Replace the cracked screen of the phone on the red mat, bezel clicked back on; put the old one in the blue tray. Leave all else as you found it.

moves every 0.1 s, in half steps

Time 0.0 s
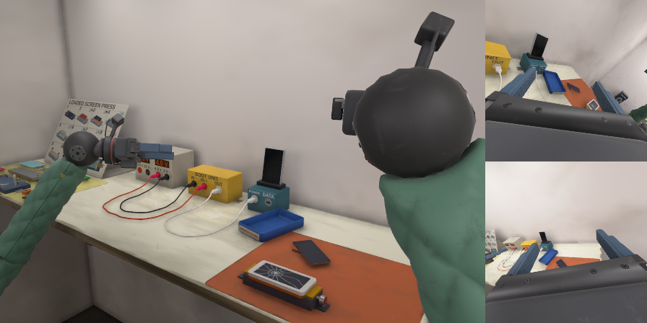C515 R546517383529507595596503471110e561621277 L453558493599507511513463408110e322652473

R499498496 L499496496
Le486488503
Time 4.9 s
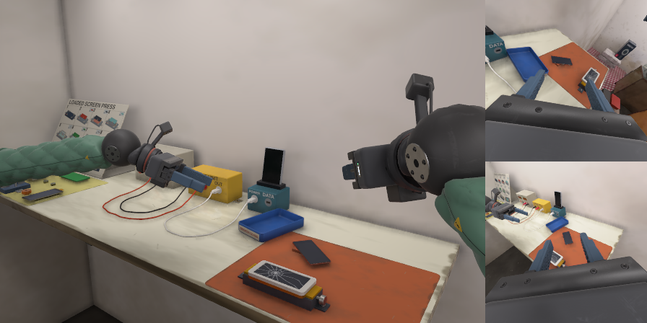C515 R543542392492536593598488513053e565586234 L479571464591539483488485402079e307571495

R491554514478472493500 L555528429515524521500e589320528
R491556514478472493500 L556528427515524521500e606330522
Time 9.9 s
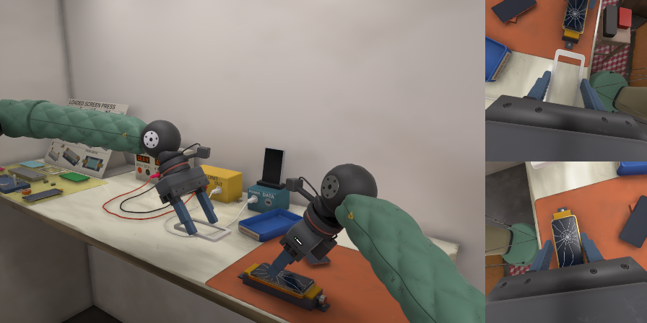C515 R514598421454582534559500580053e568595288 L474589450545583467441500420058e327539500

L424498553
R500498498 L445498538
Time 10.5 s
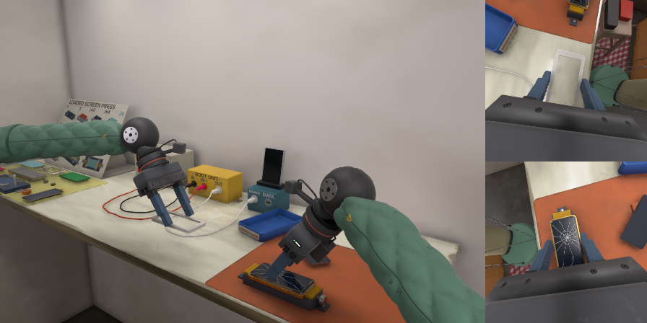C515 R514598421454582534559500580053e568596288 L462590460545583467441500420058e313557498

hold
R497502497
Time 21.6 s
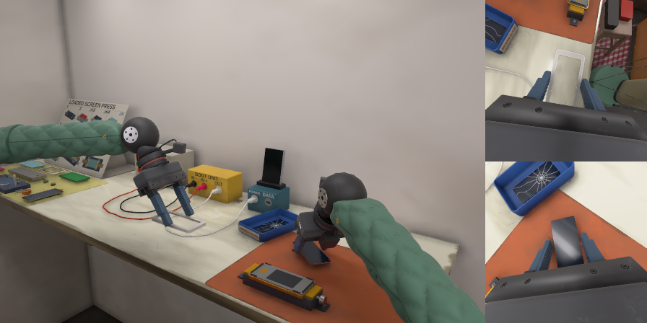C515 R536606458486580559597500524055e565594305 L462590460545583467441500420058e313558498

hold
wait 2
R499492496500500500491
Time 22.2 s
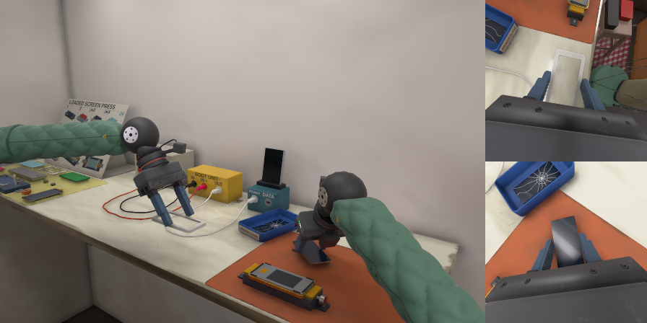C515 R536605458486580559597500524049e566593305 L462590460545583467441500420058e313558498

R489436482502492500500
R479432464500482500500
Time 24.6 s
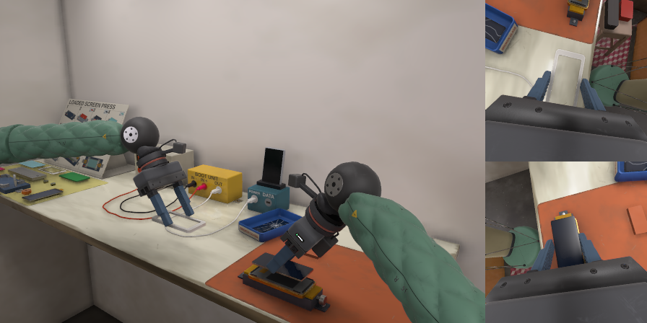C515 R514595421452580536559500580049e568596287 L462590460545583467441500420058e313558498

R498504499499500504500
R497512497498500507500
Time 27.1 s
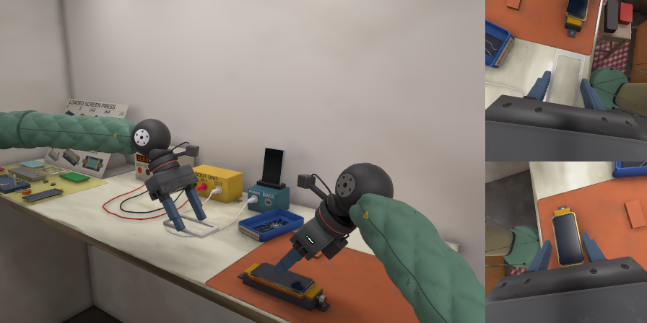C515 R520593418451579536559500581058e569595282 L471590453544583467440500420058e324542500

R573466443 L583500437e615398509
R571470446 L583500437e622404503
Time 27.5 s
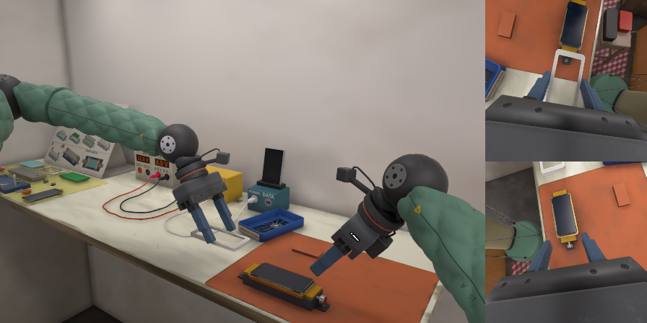C515 R534587407451579536559500581058e569593272 L488591440544583467441500420058e347521500

R531484474 L585500434e633430487
R515492486 L587500434e635438482
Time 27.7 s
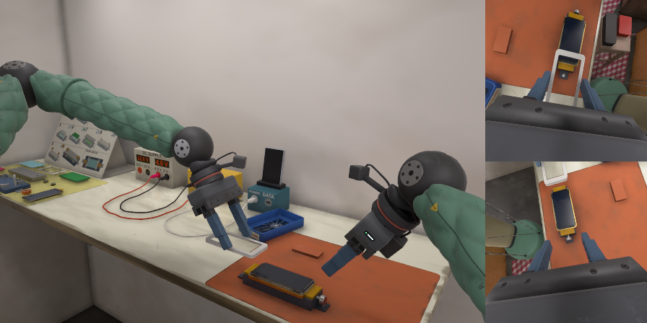C515 R537586404451579536559500581058e569592269 L497591434544583467441500420058e360514499

L585502434e633446478
L580506440e628456475
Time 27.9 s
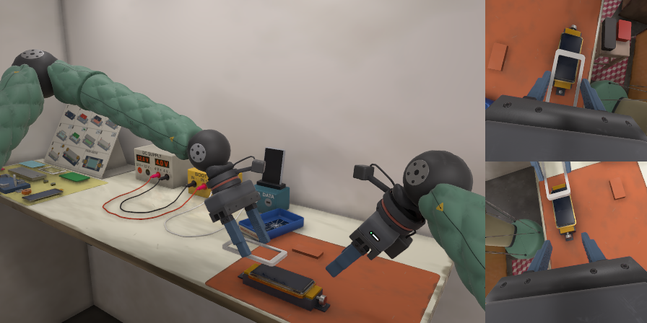C515 R538586404451579536559500581058e569592269 L506592427544583467441500420058e373507496

L569512446e614472477
L548520462e587488485
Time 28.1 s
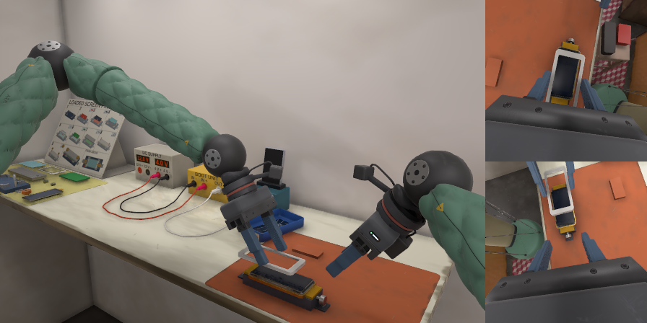C515 R538586404451579536559500581058e569592269 L514593421544583467440500420058e383503493

L522528480e556504495
R498496499 L505520495e529510501
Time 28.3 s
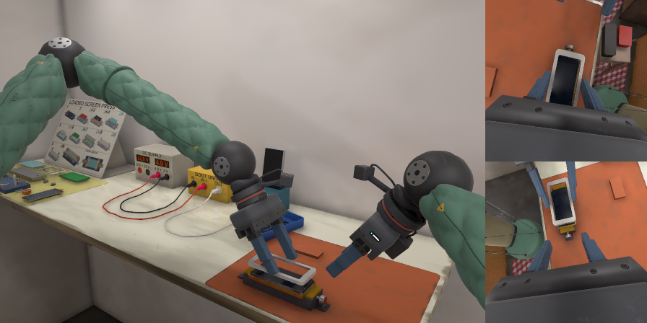C515 R538586404451579536559500581058e570592269 L517596419544583467441500420058e389502492

L498510499e519510504
Le515510503
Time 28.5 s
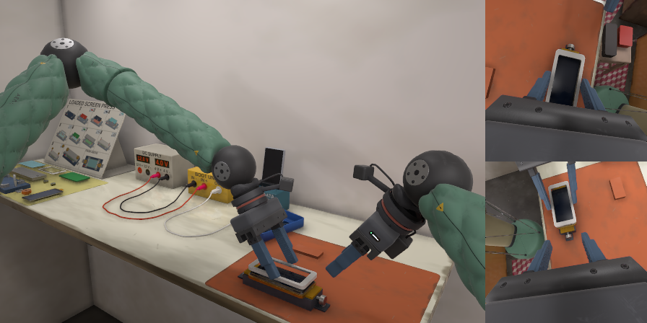C515 R538586404451579536559500581058e570592268 L517598419545583467441500420058e389502492

hold
hold
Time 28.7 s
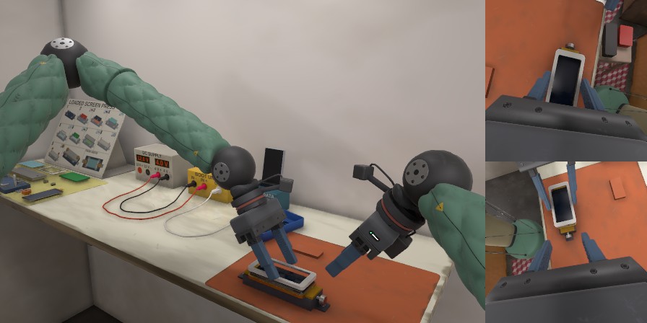C515 R538586404451579536559500581058e569592268 L517598419545583467441500420058e390502492

hold
hold
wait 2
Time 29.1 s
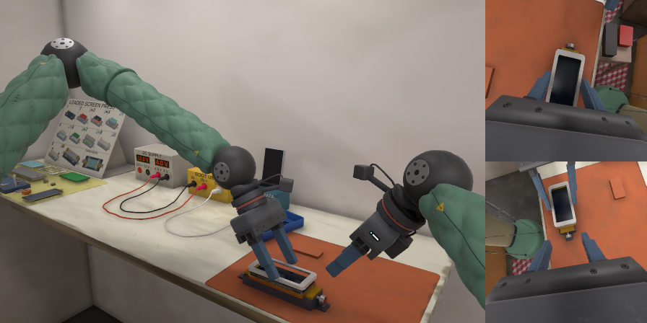C515 R538586404451579536559500581058e570592268 L517598419545583467441500420058e390502492

R498498499
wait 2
R498496499
L500496498
L500500498
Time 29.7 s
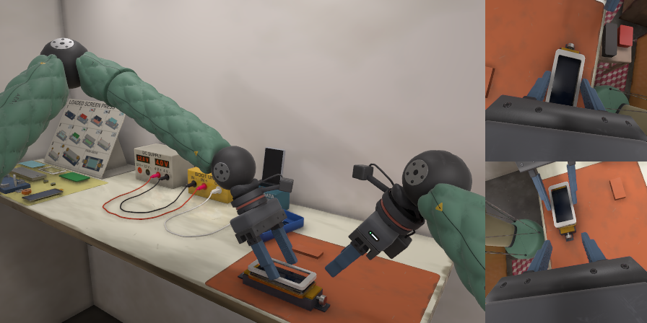C515 R538586404451579536559500581058e570592269 L517598419545583467441500420058e389502492

L500504498
L500510498
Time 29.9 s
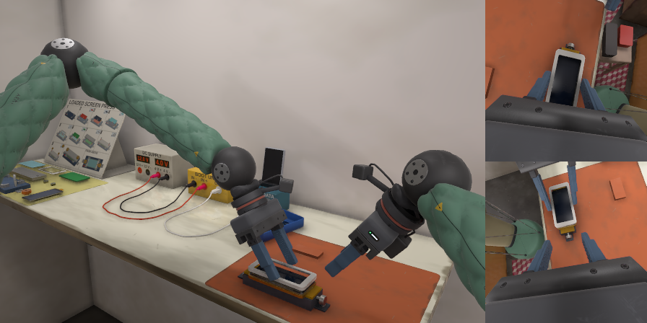C515 R538586404451579536559500581058e570592269 L517599419545583467441500420058e390502492

L500512498
L498512499
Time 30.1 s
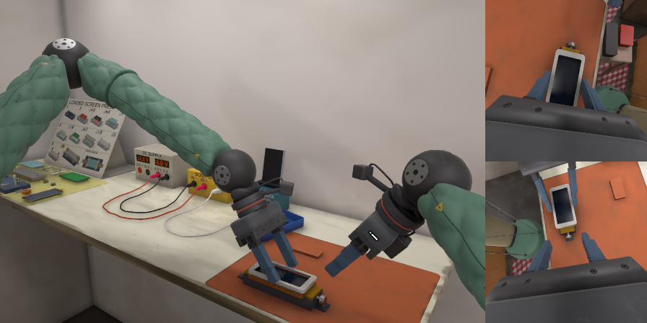C515 R538586404451579536559500581058e570592269 L517600419545583467441500420058e391502492

L498508499
L498508499
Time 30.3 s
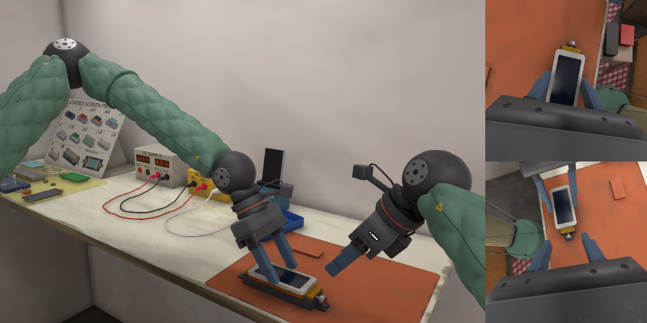C515 R538585404451579536559500581058e570592269 L517601419545583467441500420058e391502492

L500512498
L500514498
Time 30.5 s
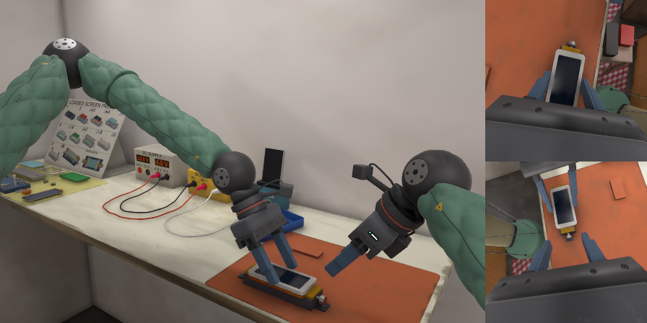C515 R538585404451579536559500581058e569592269 L517601419545583467441500420058e391503492

hold
hold
L500508498
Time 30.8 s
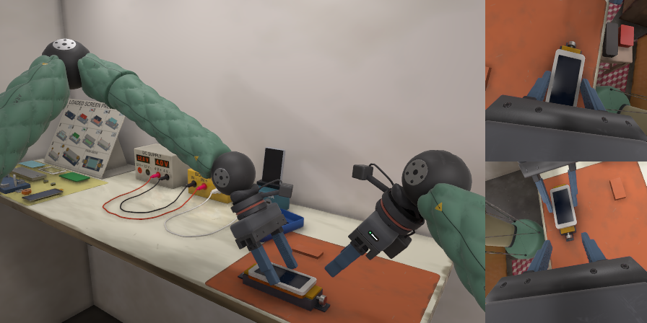C515 R538586404451579536559500581058e569592269 L517601419545583467441500420058e391503492

L500502498
L500498498
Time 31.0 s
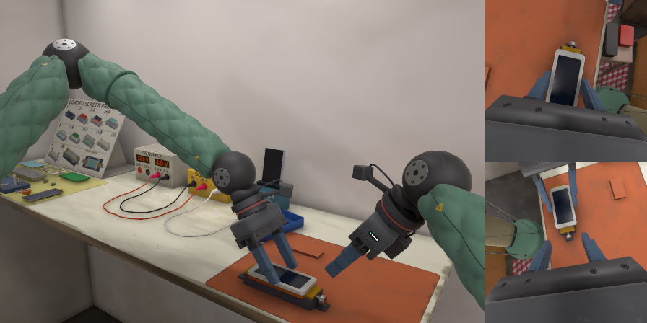C515 R538586404451579536559500581058e569592269 L517601419545583467440500420058e391503492

L498494499
hold
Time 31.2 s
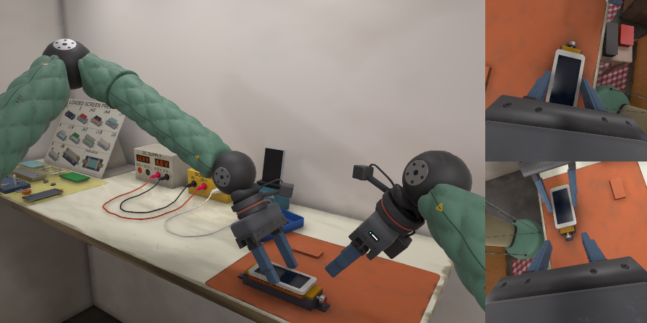C515 R538586404451579536559500581058e570592269 L517600419545583467441500420058e391503492

hold
hold
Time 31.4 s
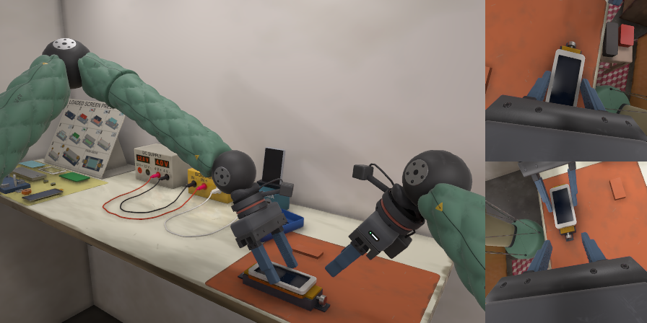C515 R538585404451579536559500581058e570592269 L517600419545583467441500420058e391502492

hold
L500498498500500500510
L500498498500500500505
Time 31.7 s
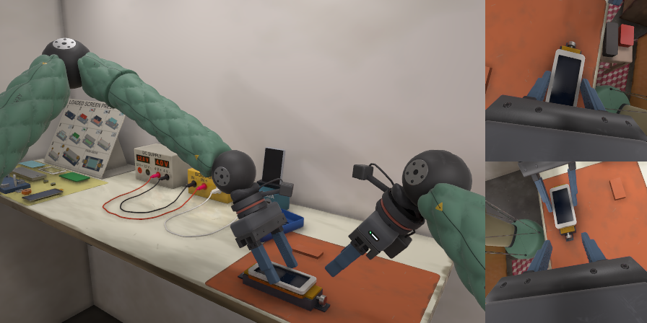C515 R538585404451579536559500581058e570592269 L517600419545583467441500420063e391502492

hold
hold
hold
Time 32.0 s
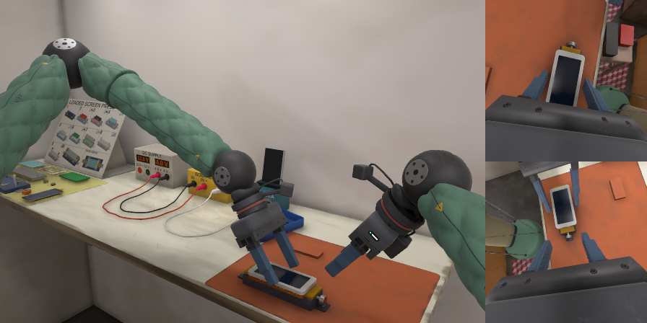C515 R538586404451579536559500581058e570592269 L517600419545583467441500420068e391502492

hold
hold
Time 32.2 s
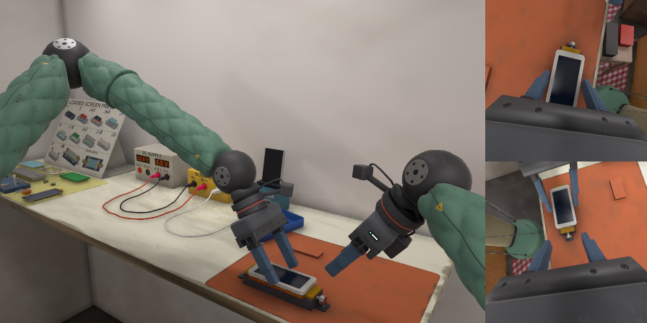C515 R538585404451579536559500581058e570592269 L517600419545583467441500420063e391502492

hold
L500496498
L499490496
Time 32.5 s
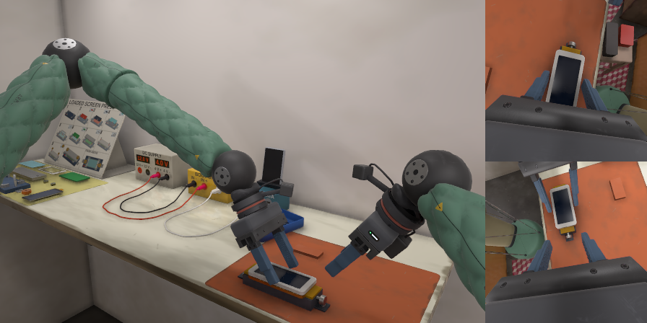C515 R538586404451579536559500581058e570592269 L517600419545583467441500420063e391502492

L499486496
L499488496
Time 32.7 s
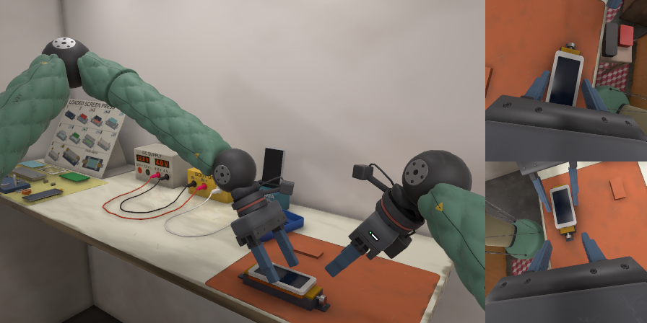C515 R538586404451579536559500581058e570592269 L517599419545583467441500420063e390502491

hold
L500496498
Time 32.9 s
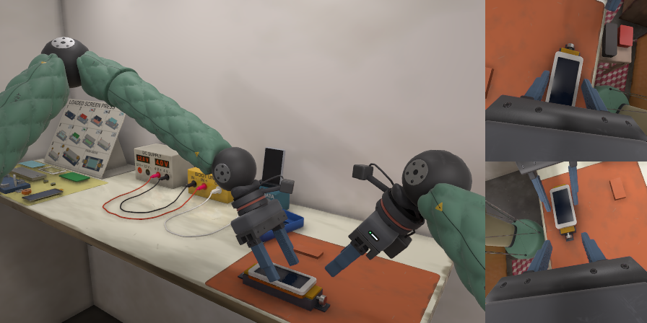C515 R538586404451579536559500581058e570592269 L517598419545583467441500420063e390502491

hold
L500496498500500500483
hold
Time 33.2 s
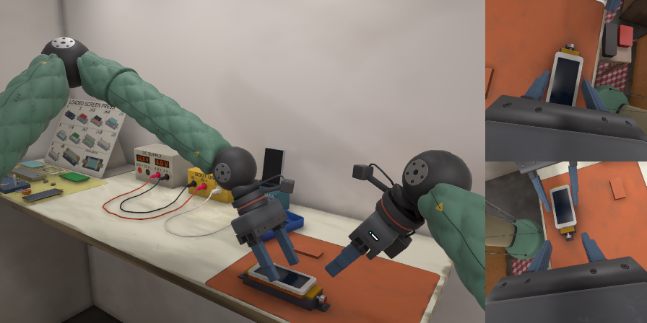C515 R538586404451579536559500581058e570592269 L517598419545583467441500420061e390502491

hold
hold
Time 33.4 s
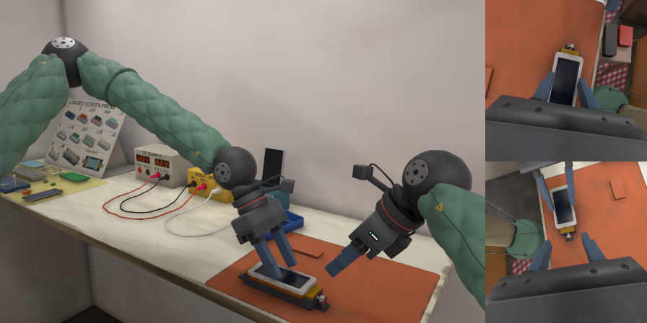C515 R538586404451579536559500581058e570592269 L517598419545583467441500420046e390502491

hold
L498502499
L498508499
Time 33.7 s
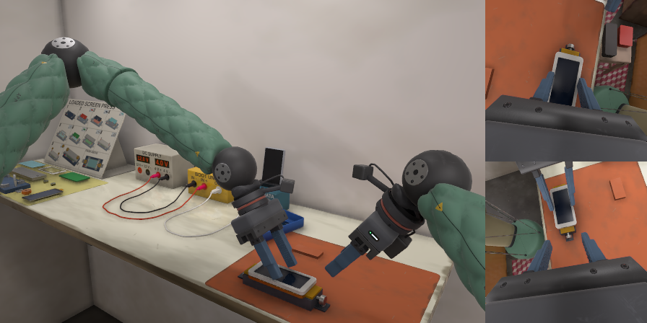C515 R538586404451579536559500581058e570592269 L517599419545583467441500420046e390502491

L500514498
L500520498e522516507
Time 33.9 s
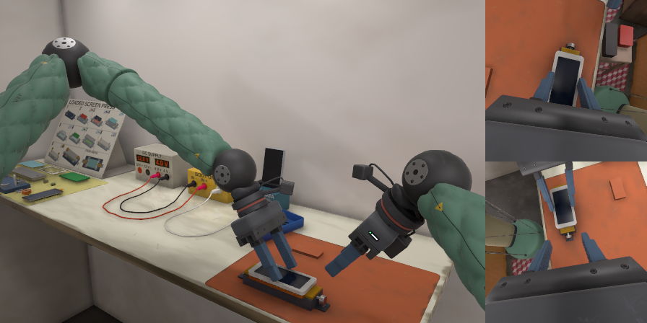C515 R538585404451579536559500581058e570592269 L517599419545583467441500420046e391502491

L500528498e524518506
L500534498e528518506
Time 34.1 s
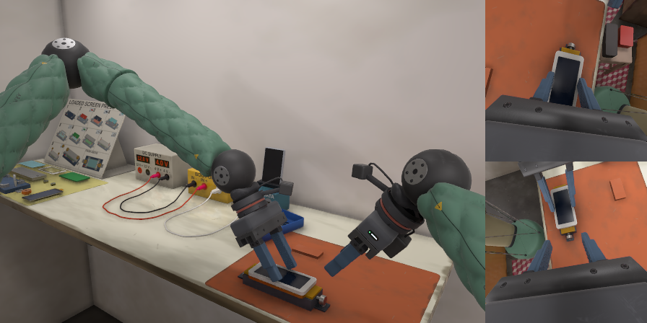C515 R537585404451579536559500581058e569592269 L517600419546583467441500420046e391503492

L500534498e528514504
L500532498e527510502
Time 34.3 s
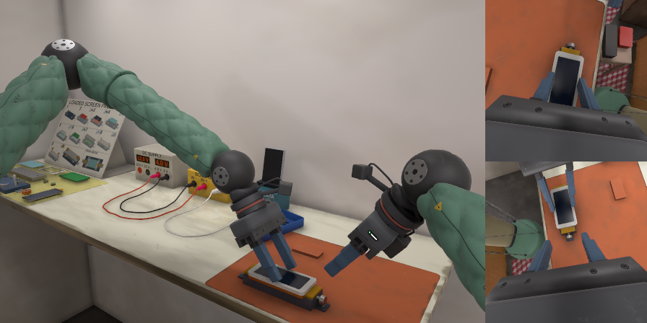C515 R537585404451579536559500581058e569592269 L517600419546582466441500420046e391503492

L500522498503500503500e522506499
L500508498
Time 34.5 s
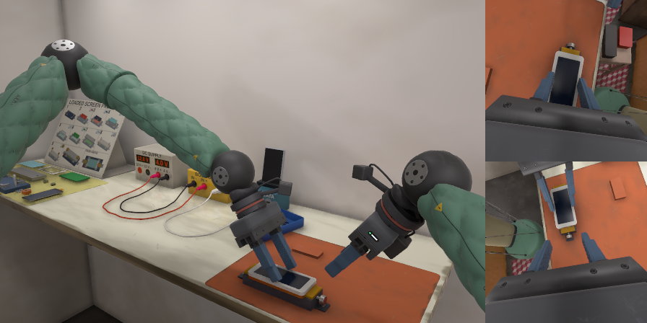C515 R538586404451579536559500581058e569592269 L517600419546582466441500420046e390504493

L500498498
L500492498
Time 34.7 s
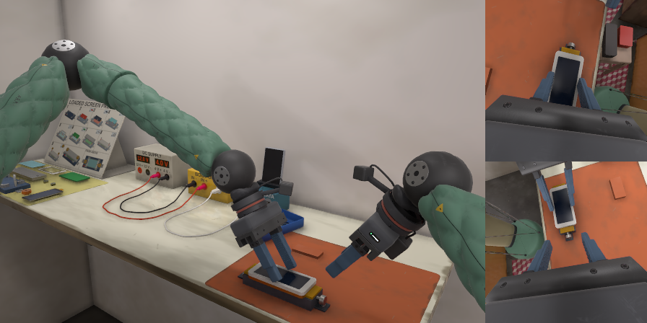C515 R538586404451579536559500581058e569592269 L517600419545583466441500420046e390503492

L500490498
hold
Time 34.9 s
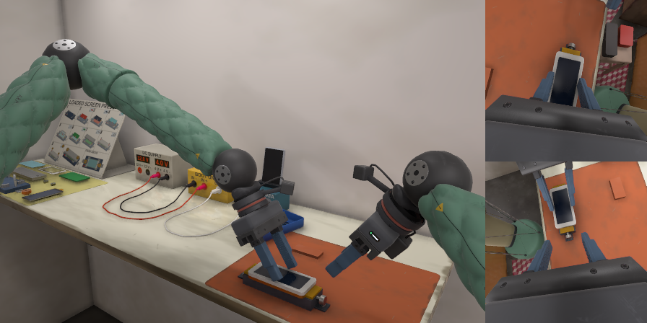C515 R538586404451579536559500581058e570592269 L518599419545583467441500420046e390503492

hold
hold
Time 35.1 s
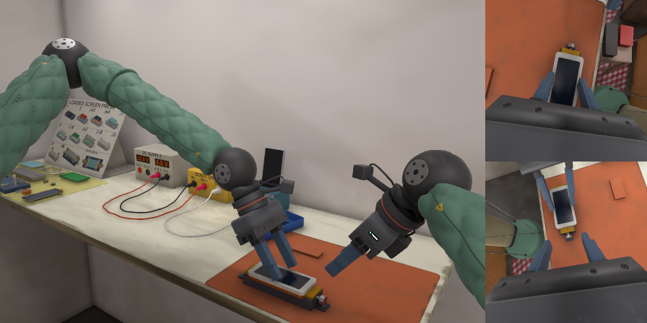C515 R538585404451579536559500581058e570592269 L517599419545583467441500420046e390502492

L500498498500500500519
L500498498
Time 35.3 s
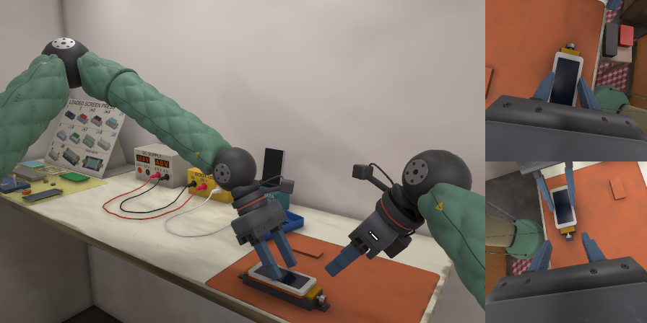C515 R538585404451579536559500581058e570592269 L517599419545583467441500420046e390502492

hold
hold
